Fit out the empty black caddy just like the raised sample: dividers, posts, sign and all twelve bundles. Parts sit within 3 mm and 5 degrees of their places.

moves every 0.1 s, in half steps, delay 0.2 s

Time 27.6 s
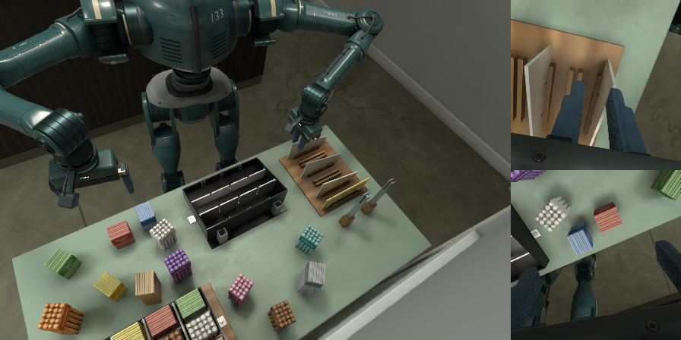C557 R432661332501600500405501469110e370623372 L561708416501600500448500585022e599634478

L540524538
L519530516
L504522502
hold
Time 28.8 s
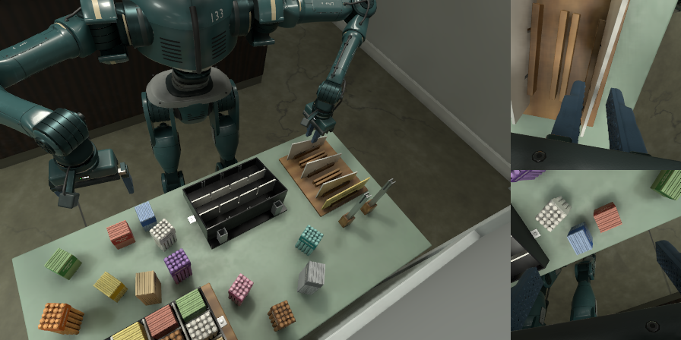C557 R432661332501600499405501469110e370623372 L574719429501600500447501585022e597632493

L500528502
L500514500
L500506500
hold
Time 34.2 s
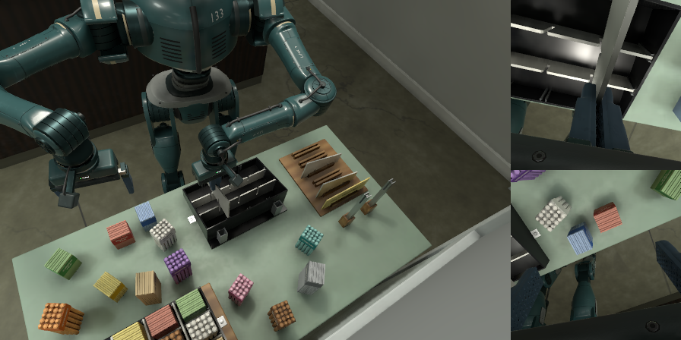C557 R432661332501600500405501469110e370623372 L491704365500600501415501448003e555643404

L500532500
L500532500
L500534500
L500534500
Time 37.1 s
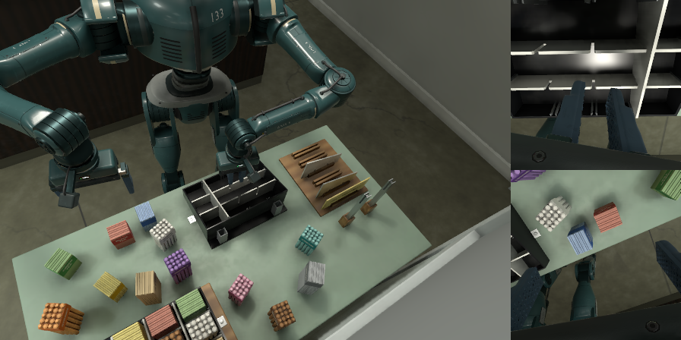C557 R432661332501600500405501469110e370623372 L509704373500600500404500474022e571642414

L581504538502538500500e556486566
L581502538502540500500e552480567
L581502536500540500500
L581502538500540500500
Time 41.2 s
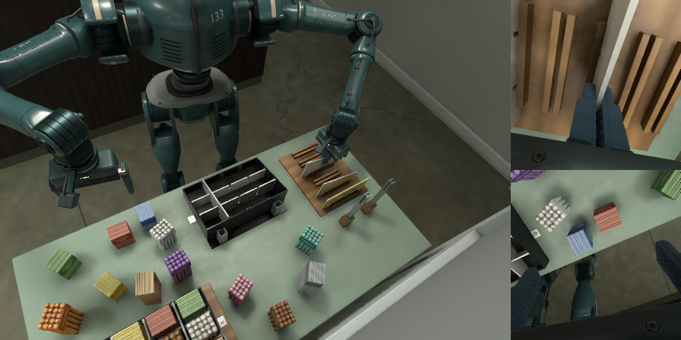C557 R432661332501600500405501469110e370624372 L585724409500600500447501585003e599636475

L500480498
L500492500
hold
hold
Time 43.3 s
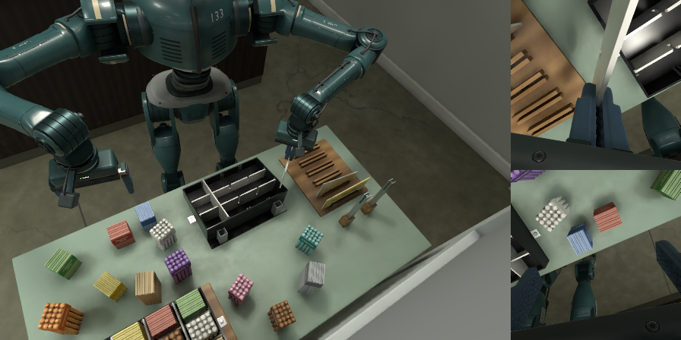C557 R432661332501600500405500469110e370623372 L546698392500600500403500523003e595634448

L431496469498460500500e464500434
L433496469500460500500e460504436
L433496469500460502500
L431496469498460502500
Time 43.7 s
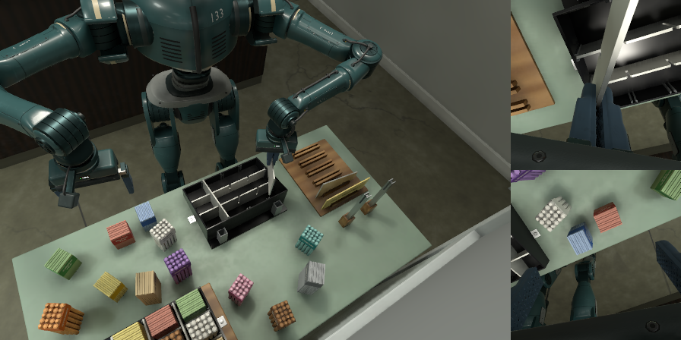C557 R432661332501600499405500469110e370623372 L529698384501600500400501490003e586635430

L431496469498460500500
L434498471500462500500
L440500474500466500500
L456510482498476500500
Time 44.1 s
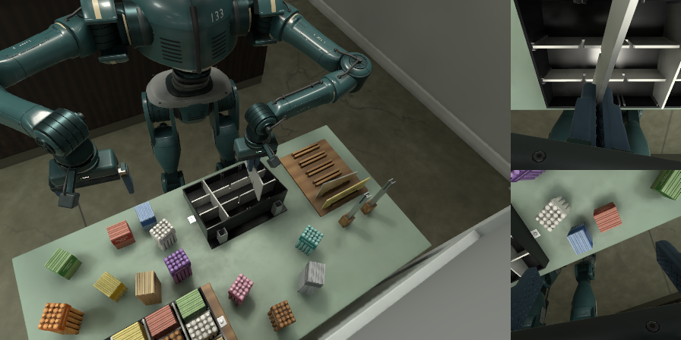C557 R432661332501600499405500469110e370623372 L516697378500600500406500465003e578637420

L475518489498486500500
L492516495
L498506498
Le502492500
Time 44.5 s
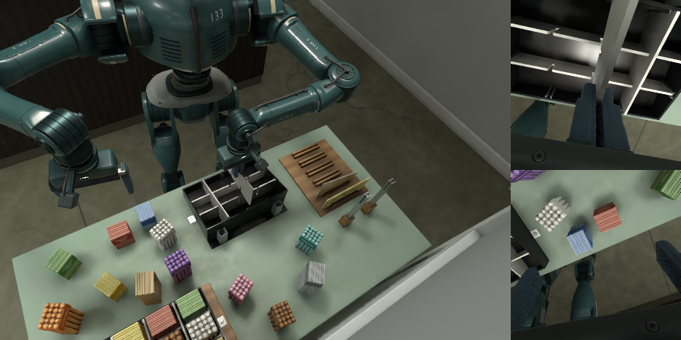C557 R432661332501600500405500469110e370623372 L507699374501600500415500448003e570639413

hold
hold
L502510502502500500500
L502520502
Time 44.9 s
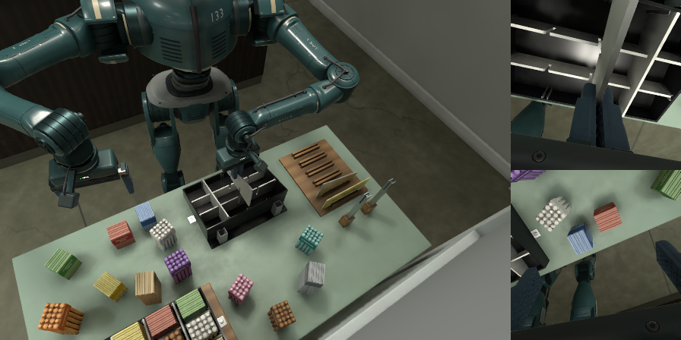C557 R432661332501600500405501469110e370623372 L506699374500600499415500448003e570638413

L500524502
L498522500
L500526500
L502528500
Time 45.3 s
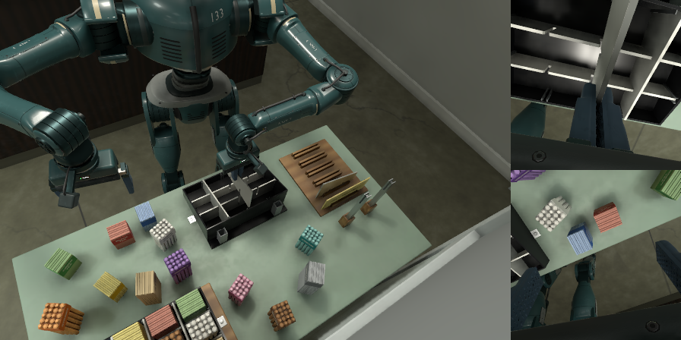C557 R432661332501600500405501469110e370623372 L507703374500600500415500448003e570640413

L502530498
L500534498
L500534500
L500534500
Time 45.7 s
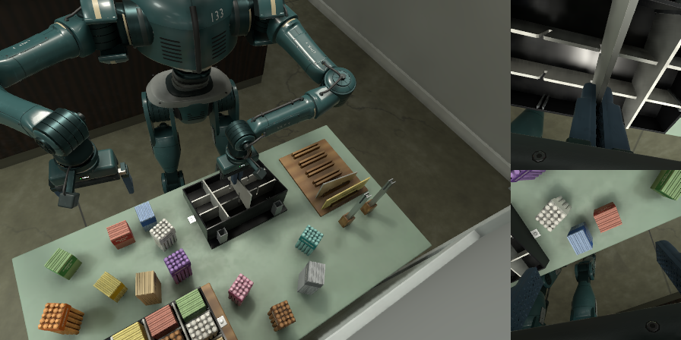C557 R432661332501600500405501469110e370623372 L507710374500600500415500448003e570644413

L500534500
L500534500
L500536500
L500538500e494514499
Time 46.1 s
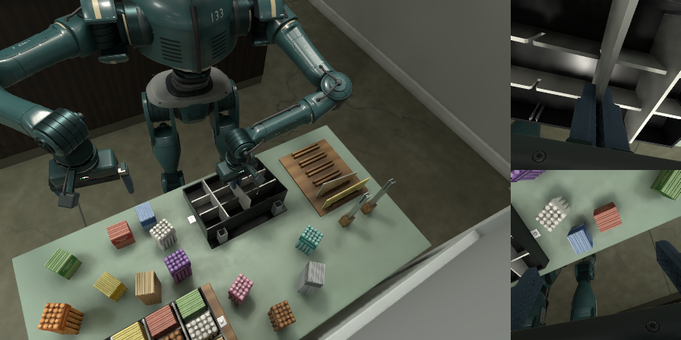C557 R432661332501600500405501469110e370623372 L507716374500600500415500448003e569647414

L500534500e494512499
L500526502e496508500
Le496506500
hold
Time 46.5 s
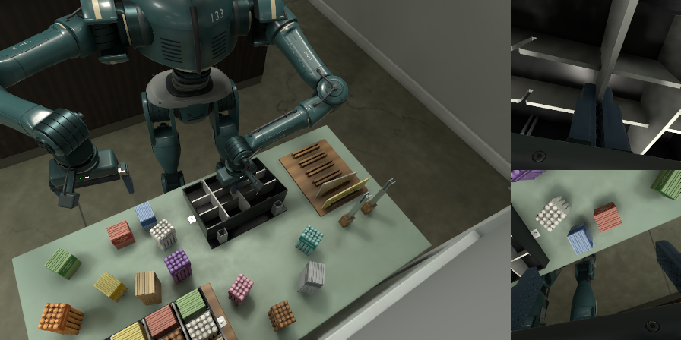C557 R432661332501600500405501469110e370623372 L507724374501600500415501448003e568651414

L502502500
hold
L500502500500500500515
hold
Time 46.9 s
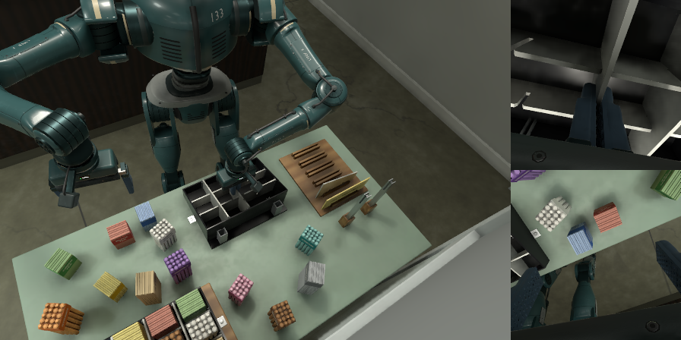C557 R432661332501600499405501469110e370623372 L507725374500600500415500448003e567651414

hold
hold
L500496500
L500472498
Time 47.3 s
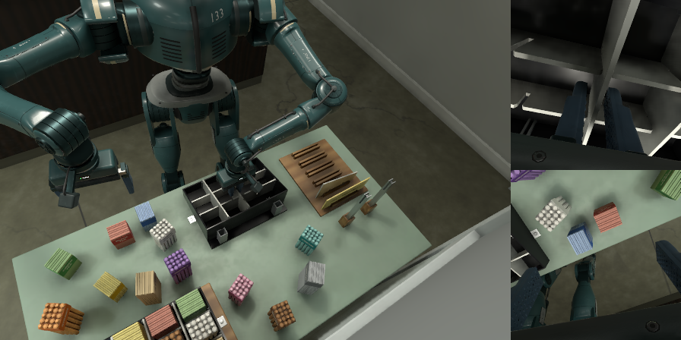C557 R432661332501600500405501469110e370623372 L507726374500600500415500448018e567651414

L502446498
L502420500
L508412503500502500504
L530428505502514500500
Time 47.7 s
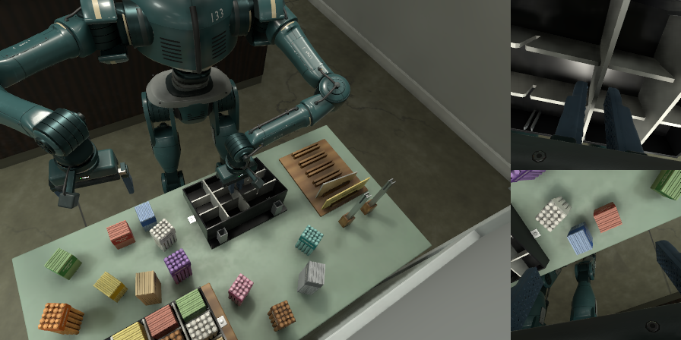C557 R432661332501600500405501469110e370623372 L507715374500600500415500448018e569647414

L553454509502528500500e541462528
L569480513500536500500
L575498513500538500500
L577506514502538498500
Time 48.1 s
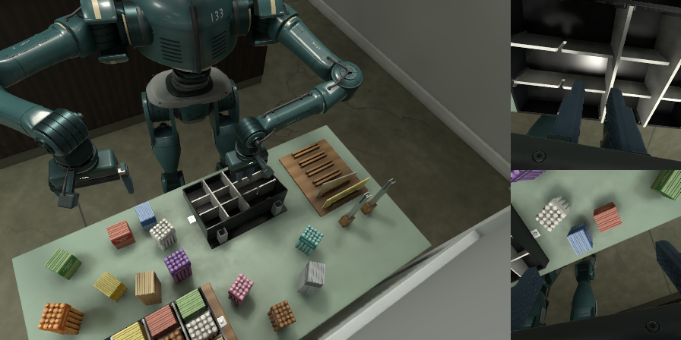C557 R432661332501600500405501469110e370623372 L515705375500600500408500460022e574641417

L577506514502538498500
L577506512500538500500
L577506512500538500500
L577506514500538500500
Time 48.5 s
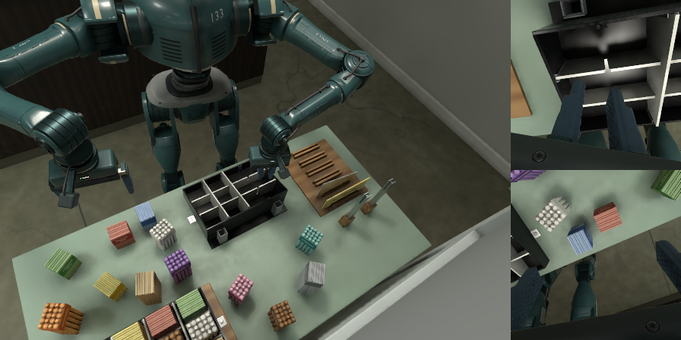C557 R432661332501600500405501469110e370623372 L531705378500600500401501487022e584639427

L577504514500540500500
L577504514500540500500e524488547
L575506511500538498500
L575506511500538498500
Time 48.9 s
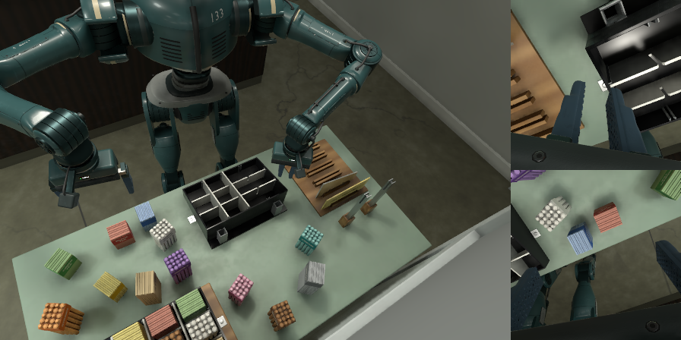C557 R432661332501600500405501469110e370623372 L550707382500600500402500519022e592637442

L577506514500540500500
L577506514500540500500
L577504514500538500500
L577504512500538500500
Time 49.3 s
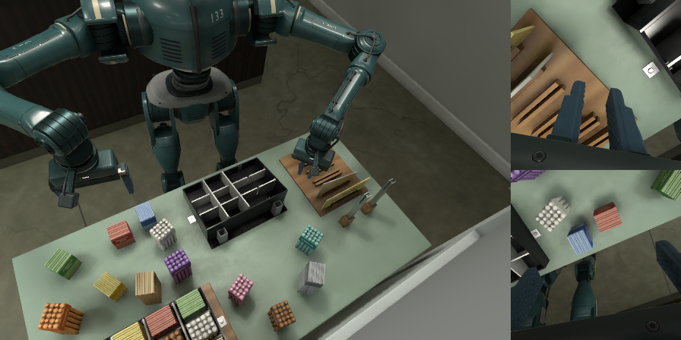C557 R432661332501600500405501469110e370623372 L566708385500600500411500546022e596636451

L577504512500538498500
L577506512500540498500
L575506511500540500500e505494527
L573506513500538500500e504492520
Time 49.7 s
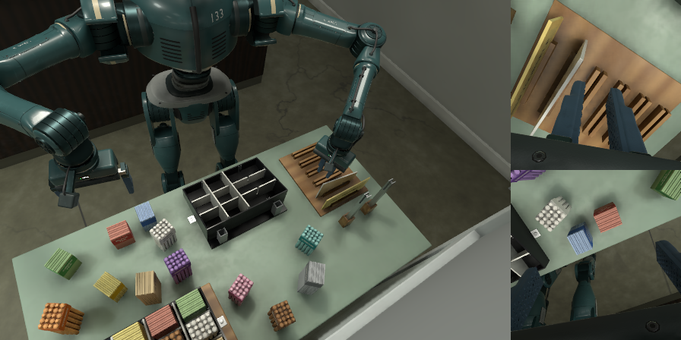C557 R432661332501600500405501469110e370623372 L582709387500600500427500569022e598635458

L567506511500534498500
L547514509500522498500
L524522504500512500500
L510518501500506500500
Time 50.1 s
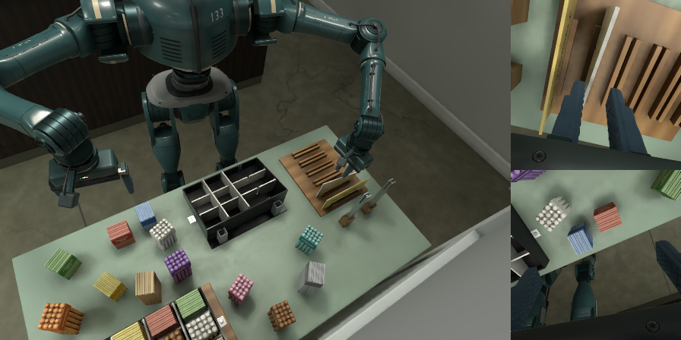C557 R432661332501600499405501469110e370623372 L595711390500600500445500584022e598635462

L502508500
hold
hold
L500516500
L500534500
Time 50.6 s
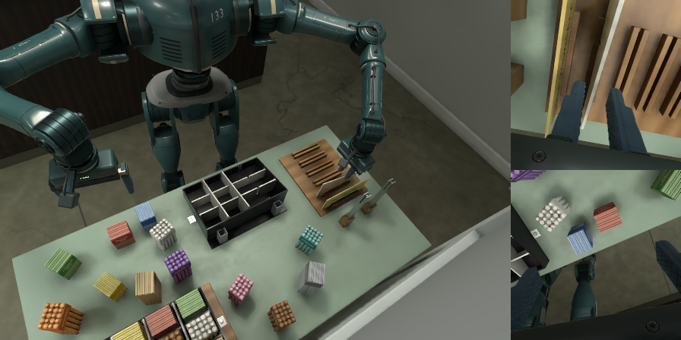C557 R432661332501600500405501469110e370623372 L597713390500600500447500585022e598635462

L500546500
L500546500
L498538500
L498528500
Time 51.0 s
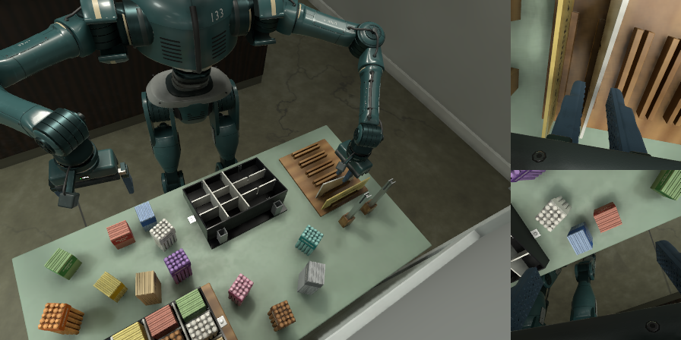C557 R432661332501600500405501469110e370623372 L597719390500600500447500585022e598637460

L500516500
hold
hold
L500498500498500500478
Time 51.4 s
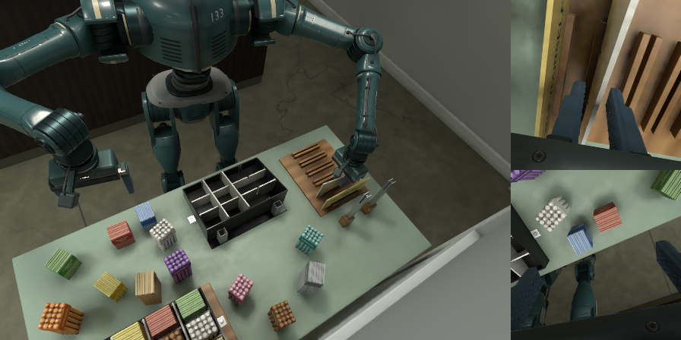C557 R432661332501600500405501469110e370623372 L596725390500600501447500585022e597640459

hold
hold
hold
hold
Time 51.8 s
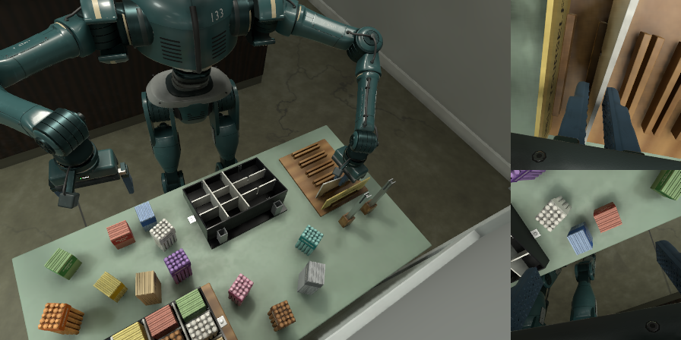C557 R432661332501600500405501469110e370623372 L597725390500600500447500585011e597640459

hold
L500498500
L500490500
L500478500
L500468500
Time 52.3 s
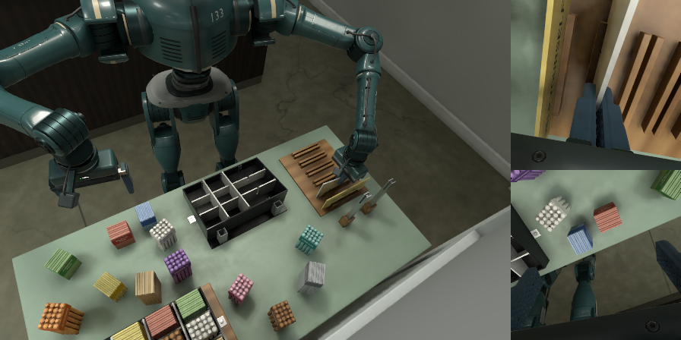C557 R432661332501600500405501469110e370623372 L597725390500600500447500585003e597640459

L500468500
L500480500
hold
hold
